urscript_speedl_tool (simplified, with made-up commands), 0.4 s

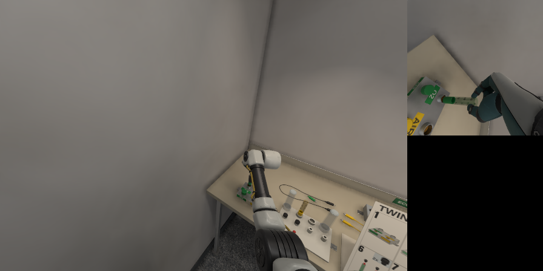R 257 554 606, 38 87 32, -65 0 76, 6, tips 16 32 124, 17 60 125, 7 45 63, -10 42 56, -22 41 51. Base. Camera 719, 0 49 87, 100 0 0

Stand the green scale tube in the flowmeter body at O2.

speedl(in_tool([0.002, 0.007, 0.012, 0.00, 0.00, 0.00]), a=5)
rq_move(255)
set_thumb([0.003, 0.002, 0.000])
set_index([0.000, 0.000, 0.000])
set_middle([0.000, 0.000, 0.000])
set_ring([0.000, 0.000, 0.000])
set_little([0.000, 0.000, 0.000])
set_base([0.000, 0.000, 0.000])
